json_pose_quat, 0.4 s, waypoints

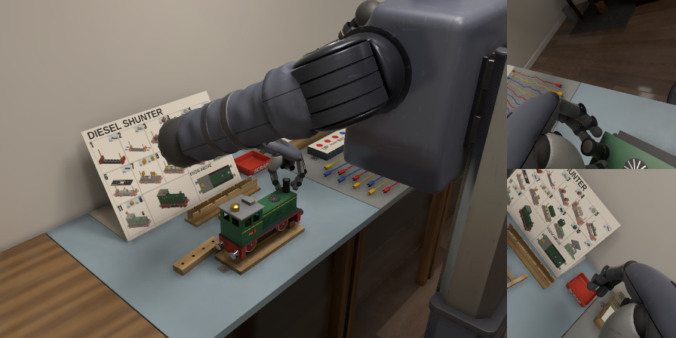R 439 -300 333, 0 0 -100, 94 34 0, 78, tips 15 0 124, 24 93 126, 7 93 126, -10 40 66, -21 39 59. L 397 -104 138, -2 -1 -100, 60 80 -2, 26, tips 15 -26 124, 24 -67 126, 6 -67 126, -10 -41 60, -22 -40 55. Base. Camera -257 766 774, 58 -66 -48, -75 -66 0
{"right": {"position": [0.439, -0.300, 0.333], "rotation": [0.001, -0.575, -0.818, 0.000], "gripper": 0.078, "thumb": [0.015, 0.000, 0.124], "index": [0.024, 0.093, 0.126], "middle": [0.007, 0.093, 0.126], "ring": [-0.010, 0.040, 0.066], "little": [-0.021, 0.039, 0.059]}, "left": {"position": [0.397, -0.104, 0.138], "rotation": [0.005, -0.316, -0.949, 0.008], "gripper": 0.026, "thumb": [0.015, -0.026, 0.124], "index": [0.024, -0.067, 0.126], "middle": [0.006, -0.067, 0.126], "ring": [-0.010, -0.041, 0.060], "little": [-0.022, -0.040, 0.055]}, "base": [0.000, 0.000, 0.000]}

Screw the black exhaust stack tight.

{"right": {"ring": [-0.010, 0.040, 0.065]}, "left": {"position": [0.396, -0.105, 0.138], "rotation": [0.004, -0.046, -0.999, 0.010], "gripper": 0.027, "thumb": [0.016, -0.026, 0.124], "index": [0.025, -0.067, 0.126], "ring": [-0.010, -0.040, 0.063], "little": [-0.021, -0.038, 0.057]}}
